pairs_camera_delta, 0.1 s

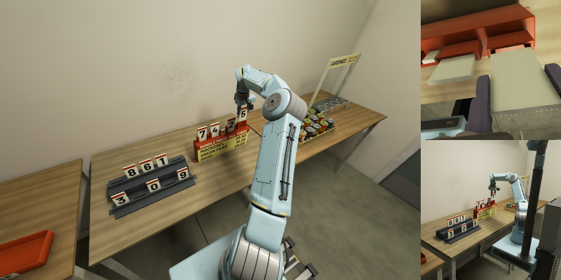R 156 -147 863, -2 74 67, 88 -31 37, 50. Base. Camera 1520, 0 -75 -66

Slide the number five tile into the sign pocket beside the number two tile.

position x=+0 y=+7 z=+7 rotation rx=+0.0 ry=+0.1 rz=+0.0 grip=-10 | base forward=+0 left=+0 turn_left=+0.0
